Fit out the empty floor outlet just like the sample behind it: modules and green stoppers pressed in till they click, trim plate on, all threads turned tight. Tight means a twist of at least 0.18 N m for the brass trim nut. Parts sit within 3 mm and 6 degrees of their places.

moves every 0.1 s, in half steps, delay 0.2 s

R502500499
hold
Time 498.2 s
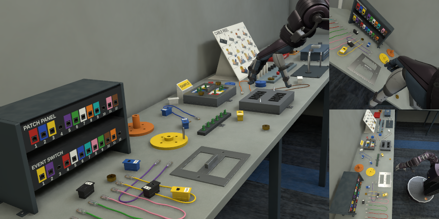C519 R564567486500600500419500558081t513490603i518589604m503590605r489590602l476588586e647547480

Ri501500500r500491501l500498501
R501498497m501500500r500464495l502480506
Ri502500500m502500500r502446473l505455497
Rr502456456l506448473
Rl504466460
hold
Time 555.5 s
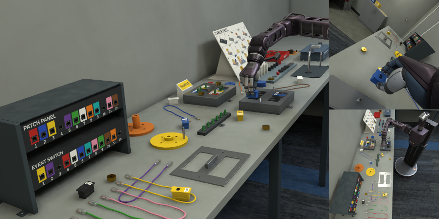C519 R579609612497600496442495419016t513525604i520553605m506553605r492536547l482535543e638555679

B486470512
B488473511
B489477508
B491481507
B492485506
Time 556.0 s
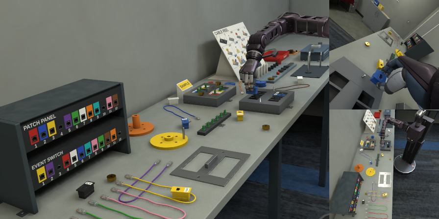C519 R580609624497600495446495416016t513525604i520553605m506553605r492536547l482535543e637555694

B495489505
B496493503
hold
hold
hold
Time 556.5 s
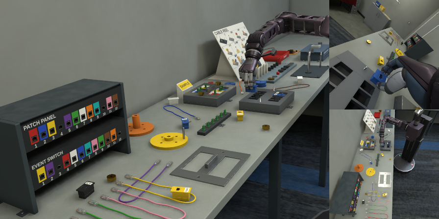C519 R581609630497600495447495415016t513525604i520553605m506553605r492536547l482535543e636555701

hold
hold
hold
hold
R511510503501502502500
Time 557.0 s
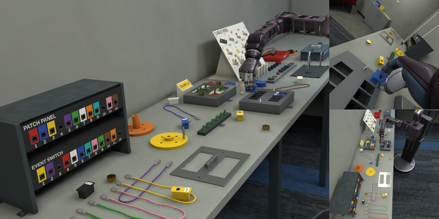C519 R581609630497600495447495415016t513525604i520553605m506553605r492536547l482535543e636555701

R519520510502502504500
R519530510
R511532503
R504524498
hold
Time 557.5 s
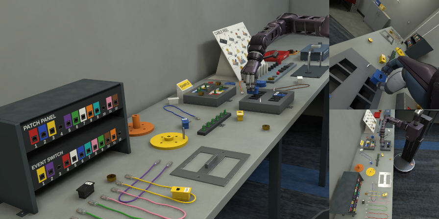C519 R583612631496600496447494416016t513525604i520553605m506553605r492536547l482535543e639557703

hold
hold
R502502499
R502504499
R502506499500502500500
R502506499
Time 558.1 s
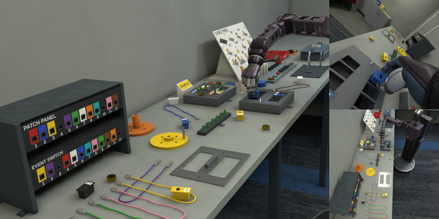C519 R584615631496600496447494416016t513525604i520553605m506553605r492536547l482535543e639557702

R501508497t503519494i498490497m499492497
R501510497
R501514497
R502516499
R502512499t502517494
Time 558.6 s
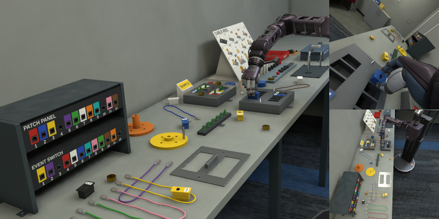C519 R584617631496600496446494416016t514525604i520553605m505553605r492536547l482535543e638558702

Rm500492497
Rt502516495i498490497m500493497
hold
hold
Rt501508498i500495499m500496499
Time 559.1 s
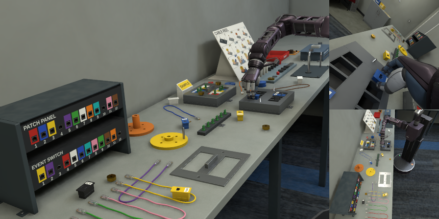C519 R584620631496600496446494416016t513525604i520553605m506553605r492536547l482535543e638558702

Rt501500500i501500500m500499500
Rt500498500i500502500m500502500
Rt500496500i500504500m500504500
Rt500492500i500509500m500509500r500500501l500500501
Ri500508500r500500503l500500503
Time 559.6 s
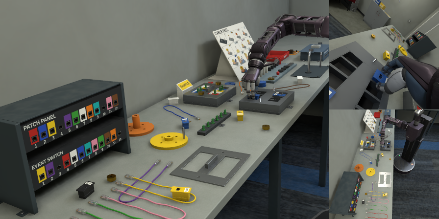C519 R584620631496600496446494416020t513522604i520555606m506555605r492536547l482535543e638558702

Rr500498505l500498504
Rt499498500r500499503l500499502
Rm499500500r500498503l501498503
Rr500499503l501499503
hold
R501498497
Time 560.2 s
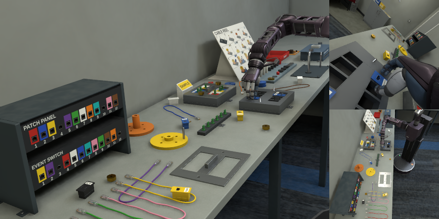C519 R584620632496600496446494416036t513515604i520564605m506563605r492535552l482534547e638558702

R501488497498500501500r500500501l500500501
R502470499495500503500
R499464494489500506500r500500501
R491474482484500508500
R487494475484500508500
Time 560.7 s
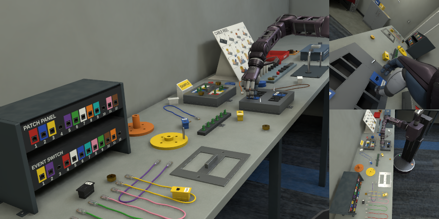C519 R584618631495600495446493416036t512515604i520564605m505563605r492534555l482533550e639558703

R487512475488498506500
R491524482
R498530492
R501530497
R502532499t500501500
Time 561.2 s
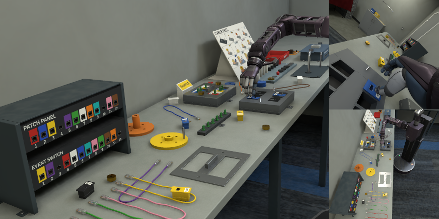C519 R581616627490598484447481417036t512515604i520564605m505563605r492534555l482533550e638558702

R500536500
R497536499
Rt502498502
Rt502497502
Rt502497503
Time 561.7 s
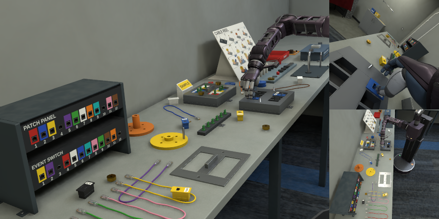C519 R582618627489598485447481417033t511518603i520564605m505563605r492534555l482533550e637558701

R498528496t503490503i500505500m500506500
R498512496499500498500t503489503
R498492496t503488502
R498472496t503487501
R502452504498502501500t502488500
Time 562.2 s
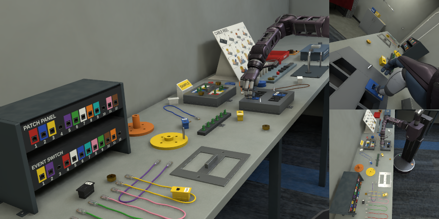C519 R581618627490598486447483417038t512516605i520567606m505567605r492534555l482533550e636558701

R495444525500510500500t499499499
R482454552502520499500t498504499
R467474587504532498500t498506499
R457488613505542497500
R455498625506546495500
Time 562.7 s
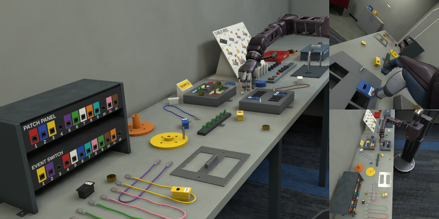C519 R579609632490599486442483420050t513506605i520568605m505569605r492534555l482533550e641558704

R455500630506548495500
R452500629506548495500
R451500627506548495500
R451500627503546494500
R453500626503546494500
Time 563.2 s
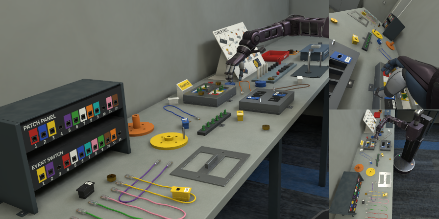C519 R569608662491599494416489447046t512510605i520568605m505569605r492534555l482533550e650561708

R453500626503546494500
R452500629505548493500
R450508628503548494500
R452516624503546494500
R457534608502540495500
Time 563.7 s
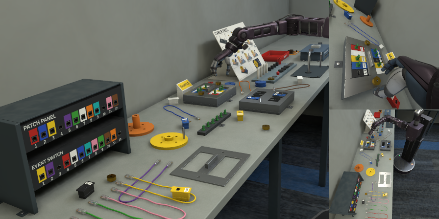C519 R557608694496600498402495483046t512510605i520568605m505569605r492534555l482533550e648560707

R467548583503530496500
R480554549504518498500
R491548521e468502483
R497530504503504501500e484500490
Re494496497
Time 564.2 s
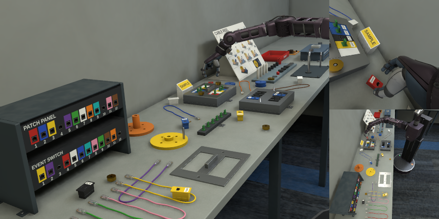C519 R549616718500600499401500512046t512510605i520568605m505569605r492534555l482533550e636560701

hold
hold
hold
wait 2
R502498495
hold
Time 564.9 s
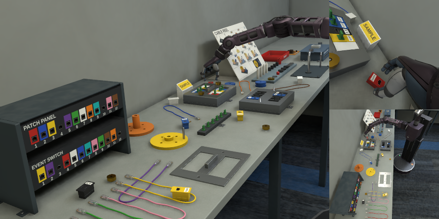C519 R548620719500600500401500514046t512510605i520568605m505569605r492534555l482533550e634559700

hold
hold
R502512495t500511500i500488500m500488500
R502524495498500501500
R502530495t500511500i500488500m500488500
R501526497t500507500i500494500
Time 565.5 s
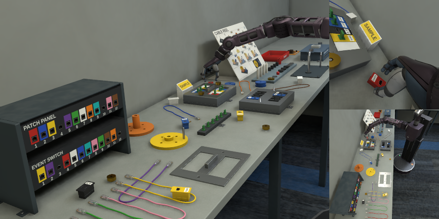C519 R548622718500600500401500514036t512514605i520563606m505563606r492534555l482533550e634560700

R503516496i500496500m500495500
Rt501505499i499496499m500497499
Rt502516494i499492497m500493496r500500498l500501498
Rt503526489i498487495m500489494l501500498
Rt503526489i498487495m500489494r500500497
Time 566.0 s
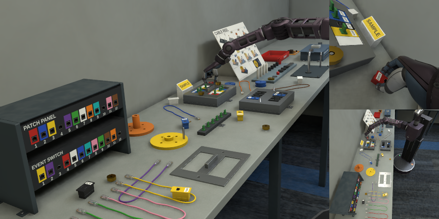C519 R548626718500600500401500514020t513522605i520554606m505554605r492534555l482533550e632561698

Ri498487495m499489495l501500498
Ri498486495m499488495r500500498
R502494499r500500498l500500498
R502478499r500500498l500500498
R501456497
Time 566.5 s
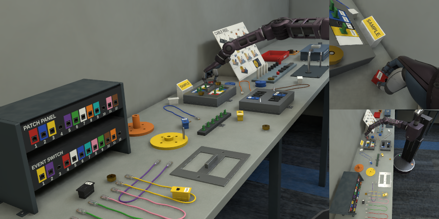C519 R548627718500600500401500514016t513526603i519554605m505554604r492534552l483533547e632561699

R503434496t502523490r500500498l500500498
R503422496
R503430496
R503444496t502523491r499501498l500501499
R503468496
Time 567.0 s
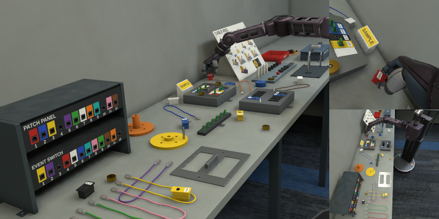C519 R548614718499600500401499514016t513525603i519553605m505554604r492534549l482533544e635559700

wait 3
R501498497
hold
B501503498
B503508494
B505514489
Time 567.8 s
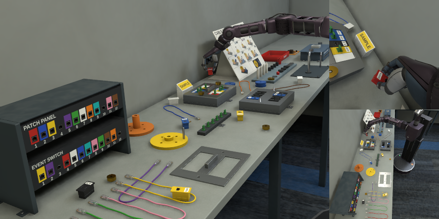C519 R548608718500600500401500514016t513525603i519553605m505553604r491534548l482534543e636557701

B507519485
B509525480
B511530476
B514536471
B516540468
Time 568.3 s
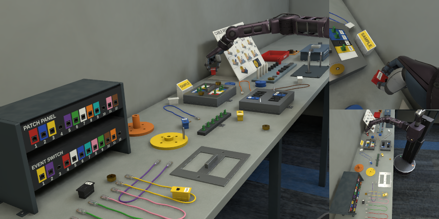C519 R553608716500600500402500518016t513525603i519553605m505553604r491534548l482534543e640557696

B518545464
B519549461
B521553458
B522557454
Rt501522491i499487495m499489495r500501499l500501499 B524560451
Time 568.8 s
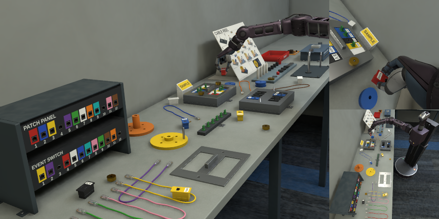C519 R566608711499600500405500530016t513525603i519553605m505553604r491534548l482534543e650557680

B525562450
B527565448
B528567446
Rt503523491r500501500 B529569444
B528569444
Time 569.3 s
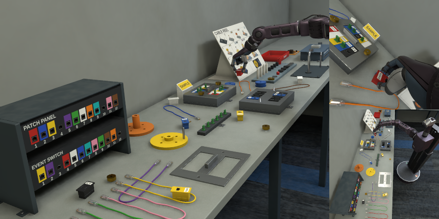C519 R584608700499600500411500546016t511525603i520553605m505554604r491535547l482535542e661557654

B529571442
B529571442
B530571442
B529570444
B528569444
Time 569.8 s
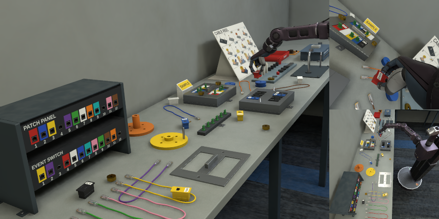C519 R602608684499600500423500564016t511525603i520553605m505554604r492536547l482535542e668557623

B527566446
B527565447
B526564449
B524560452
B523557454
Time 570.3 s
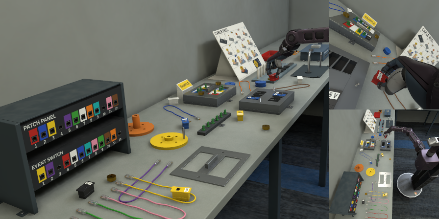C519 R616609665499600500437500578016t511525603i520553605m505554604r492536547l482535542e668557592

B521553457
B520550460
B518546463
B516541467
B513536471
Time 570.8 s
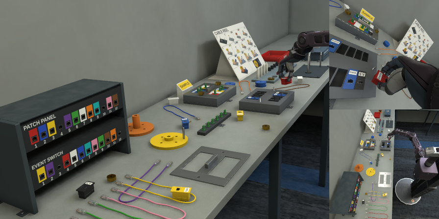C519 R623608647499600500451500587016t511525603i520553605m505554604r492536547l482535542e663557567

B511530476
Rt504523491i498487495 B510526479
B508520484
B505515488
B503509493
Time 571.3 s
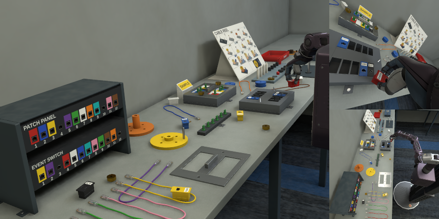C519 R627608636499600500460500592016t512525603i520553605m505554604r492536547l482535542e658557552

hold
hold
R498500496500502500500
R489498492500510500500
R476496485502522499500
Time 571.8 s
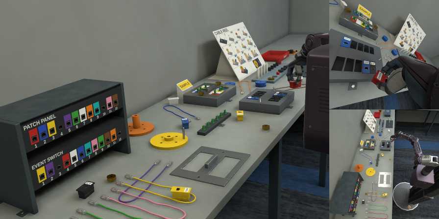C519 R627609633499600500462500593016t512525603i520553605m505554604r492536547l482535542e657557549

R463498477503538501500
R453500470503550501500
R445500468503560501500
R438496467505566502500
R435498466507568501500
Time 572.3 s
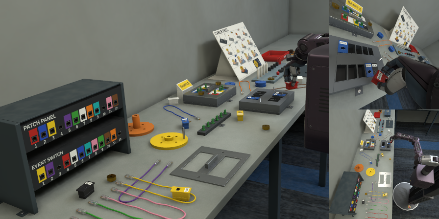C519 R621609630499600501484499599016t512525603i520553605m505554604r492536547l482535542e659557548

R435502466506568499500
R440512468504562500500
R449518472504554500500e431486523
R467528481502538499500e442496519
R484530490502520499500e466500509
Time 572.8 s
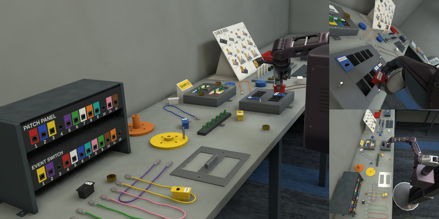C519 R606609622501600506537494593016t512525603i520553605m505554604r492536547l482535542e648555553

R495524494500508500500e483510507
Re495506503
hold
hold
hold
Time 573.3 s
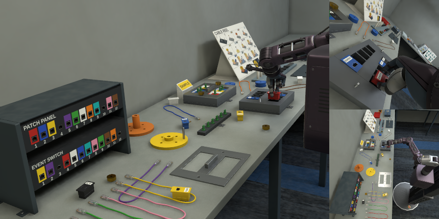C519 R602615620503600507553493584016t512525603i520553605m505554604r492536547l482535542e640555555

hold
hold
R503498496
hold
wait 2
R496502502500504500500
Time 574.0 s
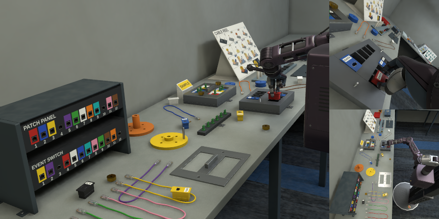C519 R602615620502600507553493584016t512525603i520553605m505554604r492536547l482535542e640555555

R495504503500508500500
R494504501t504523491i497486495m500489496
hold
hold
hold
R499496498500496500500
